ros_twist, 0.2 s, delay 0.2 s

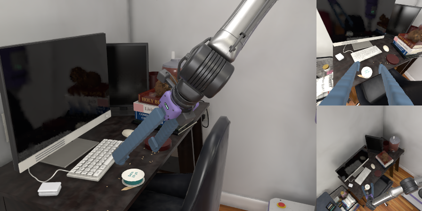R 701 674 849, 59 -36 -72, -51 -86 2, 104. Camera 322 1404 1270, 37 -87 -32, -92 -39 -1

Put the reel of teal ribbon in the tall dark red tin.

twist: {linear: {x: 0.005, y: -0.004, z: -0.033}, angular: {x: 0.00, y: 0.00, z: 0.00}}
gripper: {position: 0.104}
